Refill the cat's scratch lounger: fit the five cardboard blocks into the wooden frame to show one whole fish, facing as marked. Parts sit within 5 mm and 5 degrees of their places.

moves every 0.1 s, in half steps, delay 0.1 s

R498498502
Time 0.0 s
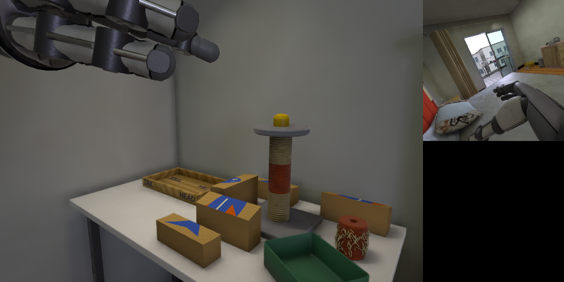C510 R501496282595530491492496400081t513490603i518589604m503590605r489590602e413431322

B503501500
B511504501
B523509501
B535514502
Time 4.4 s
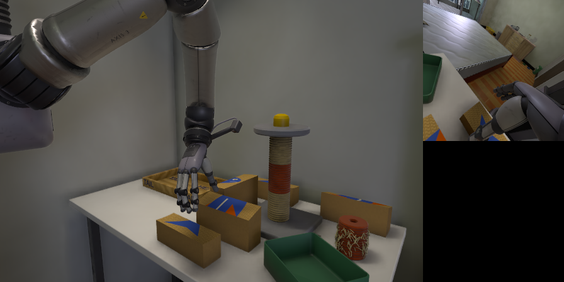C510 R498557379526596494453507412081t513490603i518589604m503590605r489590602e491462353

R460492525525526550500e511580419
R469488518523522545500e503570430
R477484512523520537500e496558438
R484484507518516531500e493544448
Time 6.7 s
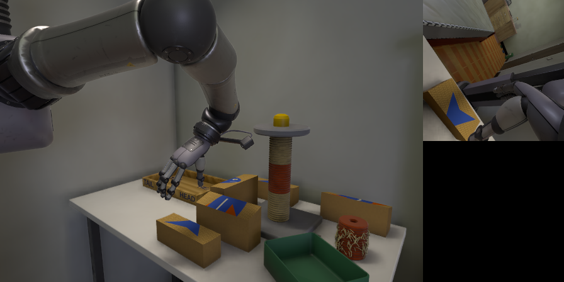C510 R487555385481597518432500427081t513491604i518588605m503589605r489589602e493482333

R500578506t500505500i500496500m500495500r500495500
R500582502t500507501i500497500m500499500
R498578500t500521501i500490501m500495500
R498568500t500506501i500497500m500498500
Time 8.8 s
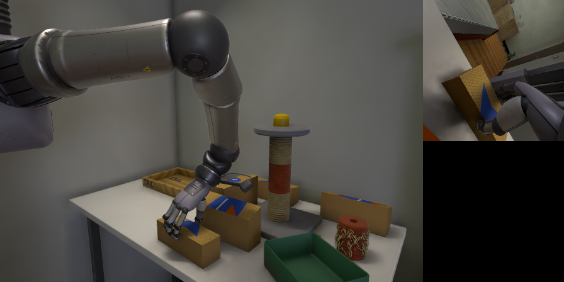C510 R487579386481597518432500427049t514510605i518572605m503572606r489572602e497486346

R493488509500506500500t502537488i500477496m500484496
R483466521500516500500t500530492i500481498m501488498r501495500
R471446542500528500500t498522496i500487499m501491499r501497500
R456432567502536500500t497516497i500491499m501493499
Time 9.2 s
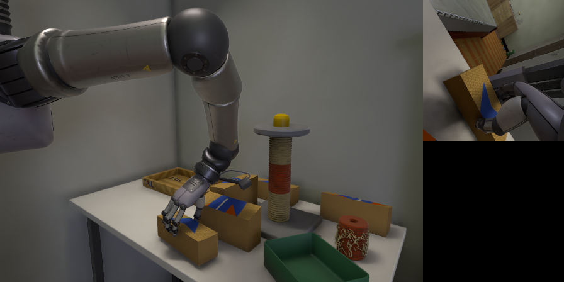C510 R486577388482597519428500430048t515510605i517572605m503571605r489571602e497486346

R446432590502542500500t497511498i500493499m500495499r500498500
R441436606502546502500t498509499i500495500r500499500e502480528
R444446616502548502500t498507499i500497500m500496499e503480544
R448454622502548502500t499508500m500495500e504482554
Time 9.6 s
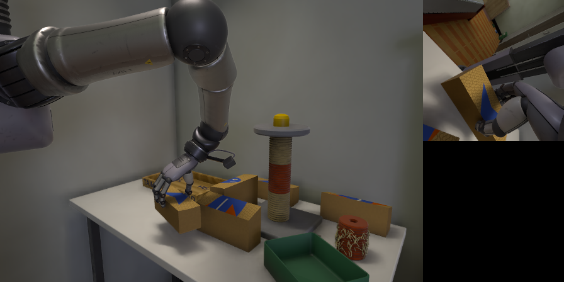C510 R478566403487596523414500449050t512508604i518571605m503571605r490571602e497482347

R452462627502550502500t500513499i500495500m500494499e503482568
R457470631502550502500t501519498i500492500m500492499r500498500e501486576
R463478635504550502500t501526495i500488499m501491498r500497500e499490576
R467484637504550500500
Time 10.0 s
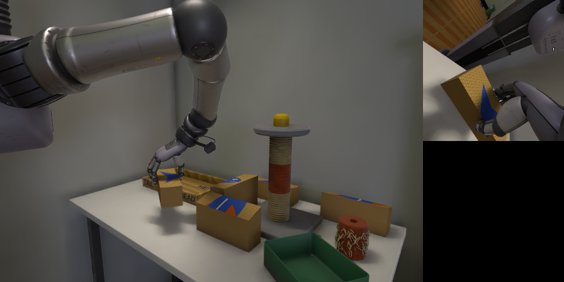C510 R471560421492596526404500472050t512508604i518571605m503571605r490571602e497478357

R471490638504550500500t501524496r500496499
R473494640504550500500t501521496i500490499
R475500640504548500500t500519497i500491499m500493499r500497500
R477504642504548500500t500516498i500493500m500495499
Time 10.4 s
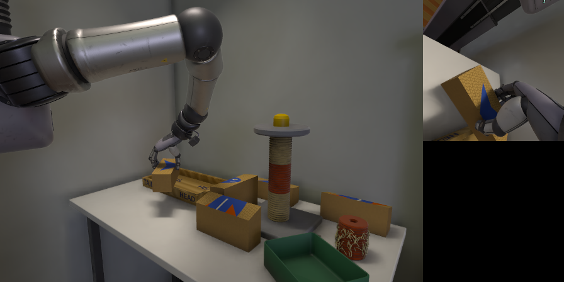C510 R466558447501596529400500503049t513509604i518571605m504570605r489571602e496477372

R477506642504548500500t499513499i500495500m500495500r500498500
R475510642504548500500t499511499i500496500m500496500
R475510642504546498500m500494499r500498500
R473514642504546498500t500514499i500494500m500493499
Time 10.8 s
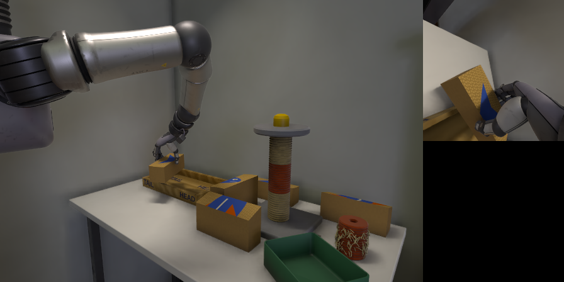C510 R463560470509596528405500530050t513508604i518571605m504571606r489571602e491478388

R473516638504544498500t500518498i499492500m500492499
R471518634504544498500t500520498i499491500r500497500
R472520622504542498500t500520497
R473522604504538498500
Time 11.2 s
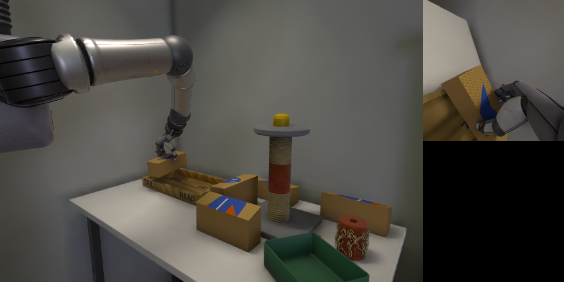C510 R460563492516595526415500553049t513509605i517571606m503571606r489571602e480481406

R479518576504530498500t500521496i500490499m500491498
R489510545t500522496i500489499
R495504518
Rt500520497i500491499m501492499
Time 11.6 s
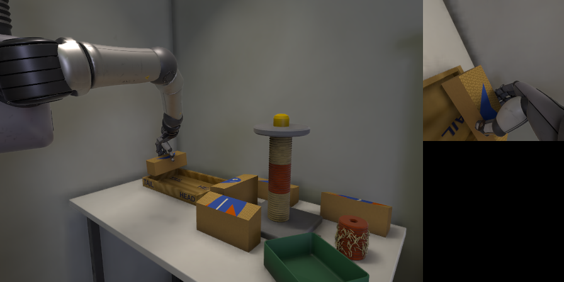C510 R457566504521595524425500566049t513509604i517571606m503570605r489571602e470486416

Rt500518498i500492500
Rt499516498i500493500m501493499
Rt499515498i500494500
hold
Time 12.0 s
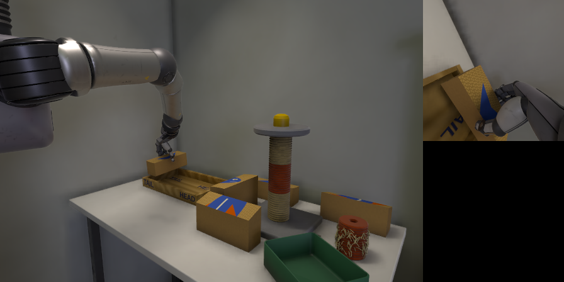C510 R457566505521595524425500566049t513509605i517571606m504571605r489571602e469486417

Rt499517498i500492500
R500496496t500519497i500491499
Rt500520497
Ri500491499m500492499
Rt500519497
Rt500518498i500492500
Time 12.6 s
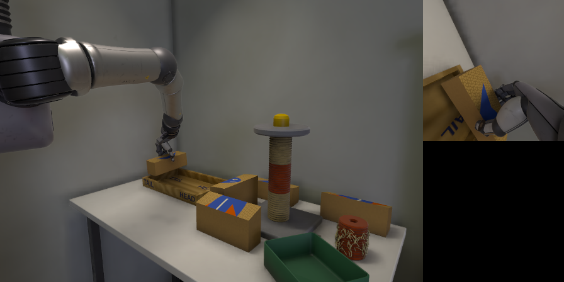C510 R457566504521595524425500566049t513509604i518571605m504571606r489571602e469486416

Rt499517498i500493500m500493499
R498500498t499516498
R498506496502498500500
R498514494504496498500
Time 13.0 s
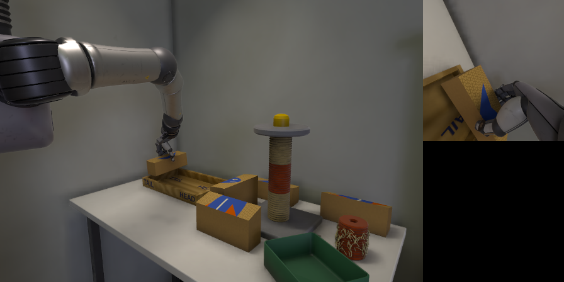C510 R457566504521595524425500566049t513509604i518571606m503571606r489571602e469486416

R498522494
R498526494
R493524492498498500500
R491518493496500502500
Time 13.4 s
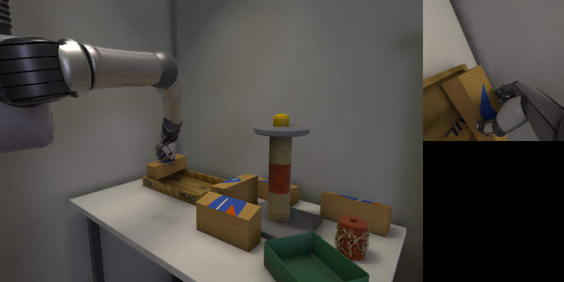C510 R457570503522594526424500565049t513509604i518571606m503571606r489571602e470488416

R494516496492500507500
R500518500489500511500
R502522504
R504524504492500507500
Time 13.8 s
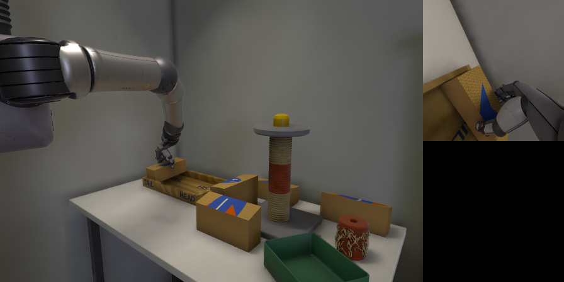C510 R456573503518596522424500564049t512509604i518571606m503571606r489571602e470492417

R502522502
R500518502
hold
hold
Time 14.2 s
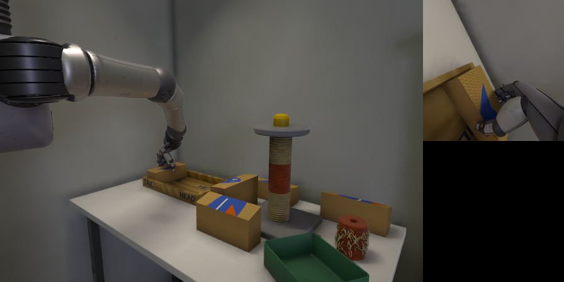C510 R457577503516597519423500564049t512509604i518571606m503571606r489571602e468497418

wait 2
Rt500508500i500496500m500496500r500499500
R500496498t501500500i500499500m500499500r500499500
R502494498t500499500i500502500m500502500r500502500
R504490496t500498500i500503500m500503500r500503500
R504480496t499497500i500504500m500504500r500505500
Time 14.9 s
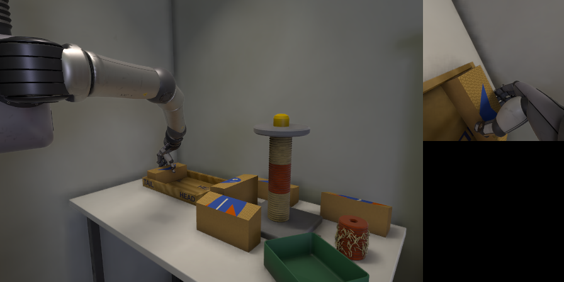C510 R457577503516597520424500564052t513506605i518571606m503571606r489571602e468497418

R506466494502502500500t500492500i500508500m500507500r500508500
R516448493502516500500t500485499i500514499m500515500r500515500
R532436492504530498500t500486499i500512499m500514500r500512500
R551428489504542498500i500508498r500508500
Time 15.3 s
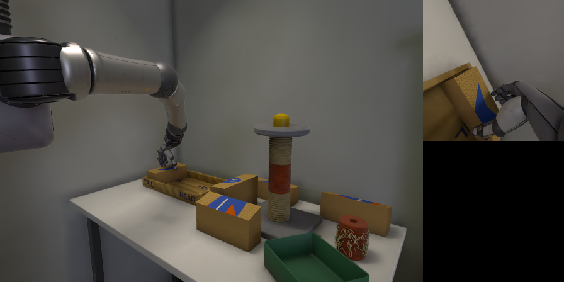C510 R459573503517597520425499566070t512498605i518581606m503580606r489581603e470493416

R569426483506546498500r500504499
R582430474506548498500
R592434468504548496500
R599440459504548496500i500503499m500500499
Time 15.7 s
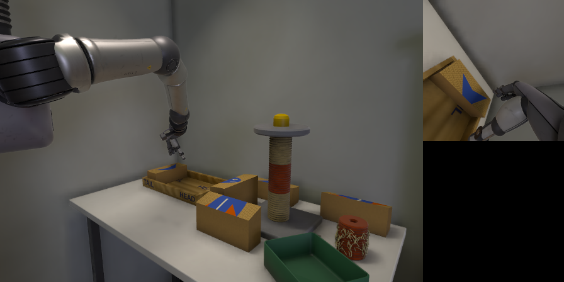C510 R469561500522596518443498582081t512490603i518586605m503589606r489590602e472478413

R603444455504546496500
R607452449504546496500
R609460445504548494500
R606468443502548494500
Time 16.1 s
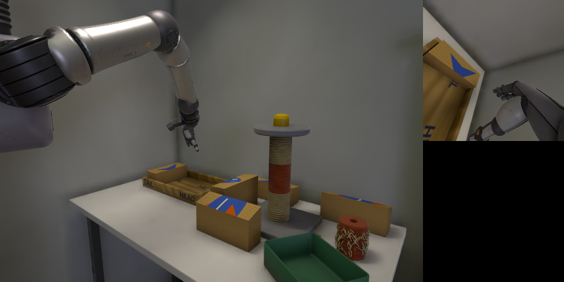C510 R486552493529595513467497594081t512490603i518588605m503589605r489590602e472466407

R606476441502548494500
R606484441502548494500
R606492439502548494500
R604502441502548494500
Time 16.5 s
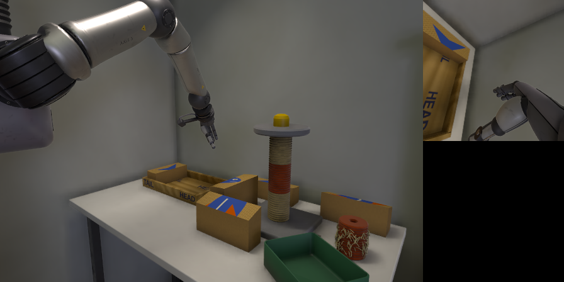C510 R504548483534594506494496600081t512490603i518588605m503589605r489590602e471460405

R604510441502548494500
R603520445501548492500
R601530445499548492500
R599542449499548492500
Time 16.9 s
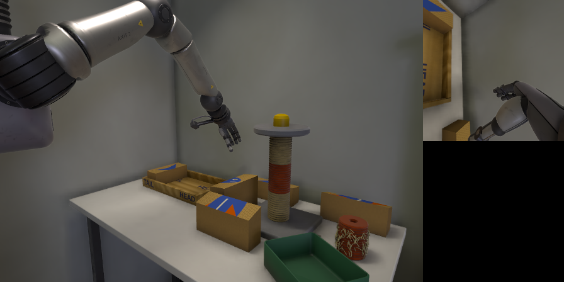C510 R522549473537593497522495597081t512490603i518588605m503589605r489590602e469460406

R597550453500548494500
R593560460500546494500
R586568466500544494500
R570570475498538494500
